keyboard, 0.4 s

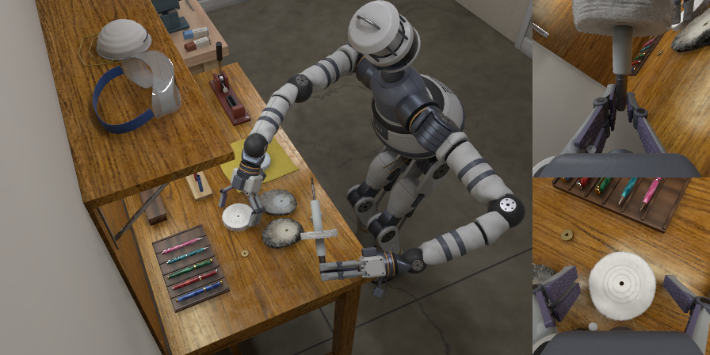R -168 1237 963, -31 83 -46, -78 6 63, 120. L 85 1179 721, -100 4 -7, -1 79 61, 14. Camera 2057, -5 74 67, 100 6 0

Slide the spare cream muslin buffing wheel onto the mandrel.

R> x26 L> x14
